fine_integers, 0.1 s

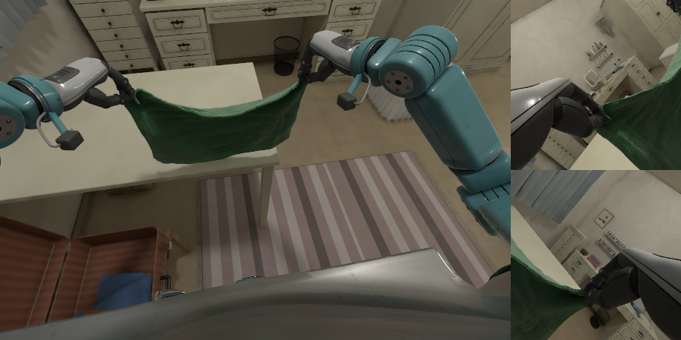R 527 -195 1102, 46 18 -87, 81 32 49, 0, tips 15 38 125, 21 50 126, 4 47 124. L 527 192 1092, 44 -23 -87, -77 40 -49, 0, tips 15 -50 120, 22 -54 124, 3 -52 123. Base. Head -10 58. Camera 121 -12 1391, 52 -9 -85, -17 -99 0
52728,-19539,110172,15628,23042,6011,0,1470,3825,12454,2140,5035,12568,372,4662,12374,52692,19219,109158,-14634,23946,-6308,0,1512,-5015,12007,2172,-5415,12447,306,-5158,12308,0,0,0,-1729,10124

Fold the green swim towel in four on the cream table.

51598,-19544,110098,15629,23125,5996,0,2015,7798,10236,1779,2176,10991,535,3636,11746,51525,19303,109035,-14673,23999,-6259,0,1981,-7469,10475,1917,-3147,11250,488,-4378,11902,23,0,0,-1730,10108
